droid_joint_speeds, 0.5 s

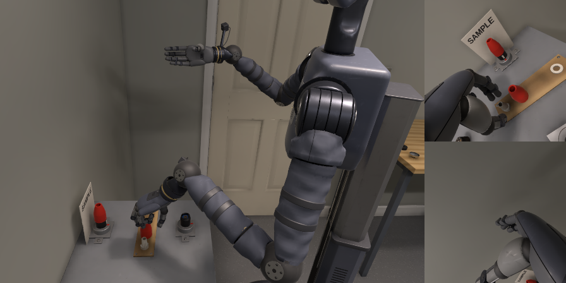R joints 22 49 -6 124 -112 35 -78, 542 -177 517, 27 95 17, 95 -23 -20, 96, tips 15 -12 123, 21 106 124, 4 106 125, -13 107 122, -28 104 102. L joints 1 21 -18 117 -1 -81 39, 469 226 92, 0 -1 -100, -96 -26 1, 31, tips 15 -24 124, 23 -70 126, 6 -70 125, -10 -40 66, -22 -39 59. Torso joints 859. Base. Camera 144 831 741, 22 -85 -47, -96 -28 6

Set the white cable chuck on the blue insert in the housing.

[0.00, 0.00, 0.00, 0.00, 0.00, 0.00, 0.00, 0.00, 0.000, 0.000, 0.000, 0.000, 0.000, 0.000, 0.000, 0.000, 0.000, 0.000, 0.000, 0.000, 0.000, 0.000, 0.000, 0.05, -0.08, 0.07, -0.11, -0.14, -0.06, 0.17, 0.67, 0.000, 0.000, 0.000, 0.000, 0.000, 0.000, 0.000, 0.000, 0.000, 0.000, 0.000, 0.000, 0.000, 0.000, 0.000, 0.000, 0.000, 0.000, 0.000]
